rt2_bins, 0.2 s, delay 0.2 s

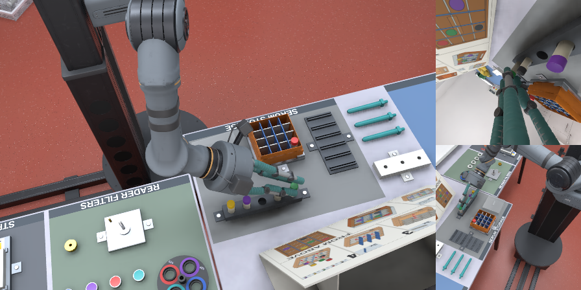R 303 -532 68, 81 -14 -57, -56 9 -82, 21. Camera 88 -939 924, 8 54 -84, 97 -24 -6

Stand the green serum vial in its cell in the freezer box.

0 130 146 147 128 128 128 220
